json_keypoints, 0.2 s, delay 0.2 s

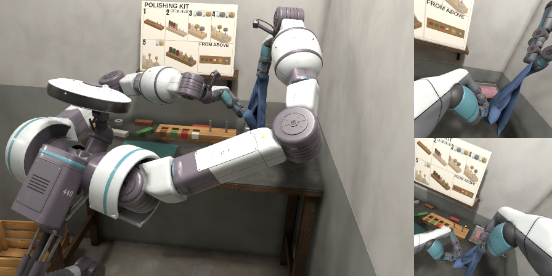R 737 -313 1189, -8 19 -98, 91 42 0, 0, tips 20 50 154, 30 61 154, 6 61 155. L 713 -250 1030, 32 -70 -64, -91 -41 0, 0, tips 21 -47 151, 30 -58 153, 6 -58 153. Base. Camera -586 -866 1582, 78 46 -43, 52 -85 3
{"right": {"points": [747.3, -335.2, 1306.4, 728.2, -316.8, 1188.9, 746.4, -308.5, 1189.0], "thumb": [19.7, 49.9, 153.5], "index": [30.3, 61.2, 154.5], "middle": [6.3, 61.3, 154.8]}, "left": {"points": [674.9, -166.5, 1107.3, 703.7, -254.2, 1030.1, 721.9, -246.0, 1030.0], "thumb": [21.2, -46.7, 151.3], "index": [30.0, -58.3, 153.4], "middle": [5.9, -57.6, 153.1]}, "base": [0.0, 0.0, 0.000]}

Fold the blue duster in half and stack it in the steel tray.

{"right": {"points": [747.5, -335.4, 1307.8, 728.3, -316.9, 1190.4, 746.5, -308.5, 1190.4], "thumb": [23.9, 73.4, 144.8], "index": [29.2, 46.1, 148.4], "middle": [6.8, 53.6, 150.9]}, "left": {"points": [675.1, -166.3, 1106.8, 703.8, -253.8, 1029.2, 722.0, -245.6, 1029.2], "thumb": [23.8, -61.2, 146.1], "index": [28.8, -46.5, 148.1], "middle": [6.0, -54.2, 150.8]}}
